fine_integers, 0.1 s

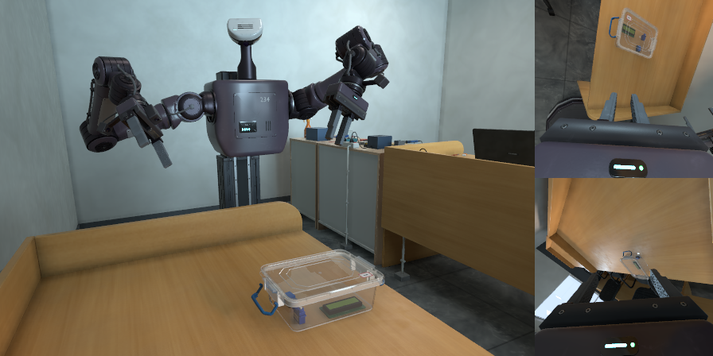R 514 -383 1031, 71 22 -67, -68 48 -56, 94. L 583 36 1044, 19 -46 -87, 12 -86 49, 24. Camera 1306 -439 1123, -91 37 -20, 38 92 -3
51402,-38285,103128,-12657,19435,-2766,9400,58324,3583,104353,26227,2281,2119,2449

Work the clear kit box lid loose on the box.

52333,-38164,102549,-14944,16698,-3930,9400,59185,1363,103621,25170,2662,2487,2449
